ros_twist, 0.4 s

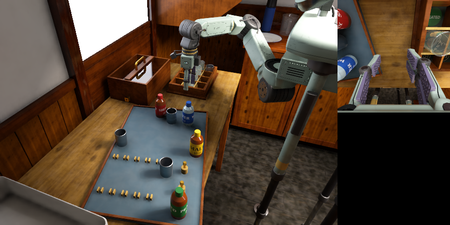R 584 96 116, 0 -1 -100, 21 -98 1, 55. Base. Camera 120 952 665, 45 -67 -59, -83 -55 -1

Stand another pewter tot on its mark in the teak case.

twist: {linear: {x: -0.023, y: 0.222, z: -0.018}, angular: {x: 0.00, y: 0.00, z: 0.00}}
gripper: {position: 0.055}
cmd_vel: {linear: {x: 0.000, y: 0.000}, angular: {z: 0.000}}
